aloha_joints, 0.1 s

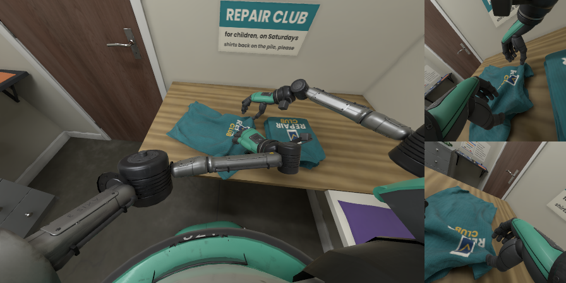R joints 58 58 -66 77 114 -43 -49, 572 -261 77, 7 22 -97, 68 70 21, 38, tips 15 20 124, 21 73 125, 4 73 125, -13 74 122, -28 76 109. L joints 58 -18 -91 75 2 -106 109, 406 -201 74, 28 0 -96, -89 -37 -26, 38, tips 15 -20 125, 21 -73 126, 4 -74 126, -12 -73 122, -28 -76 109. Torso joints 289. Base. Head -9 49. Camera 110 -12 534, 58 -10 -81, -15 -99 1
[1.004, -0.314, -1.597, 1.307, 0.042, -1.847, 1.911, 0.40, 0.015, -0.020, 0.125, 0.021, -0.073, 0.126, 0.004, -0.074, 0.126, -0.012, -0.073, 0.122, -0.028, -0.076, 0.109, 1.021, 1.013, -1.151, 1.351, 1.989, -0.748, -0.849, 0.40, 0.015, 0.020, 0.124, 0.021, 0.073, 0.125, 0.004, 0.073, 0.125, -0.013, 0.074, 0.122, -0.028, 0.076, 0.109, 0.289, 0.000, 0.000, 0.000, -0.150, 0.861]

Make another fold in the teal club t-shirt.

[1.036, -0.258, -1.582, 1.398, 0.064, -1.834, 1.848, 0.40, 0.015, -0.019, 0.125, 0.021, -0.073, 0.126, 0.004, -0.074, 0.125, -0.013, -0.074, 0.122, -0.027, -0.075, 0.109, 1.064, 1.054, -1.199, 1.419, 1.938, -0.700, -0.729, 0.40, 0.015, 0.020, 0.124, 0.021, 0.073, 0.125, 0.004, 0.073, 0.125, -0.013, 0.073, 0.122, -0.027, 0.076, 0.109, 0.289, 0.000, 0.000, 0.000, -0.150, 0.861]
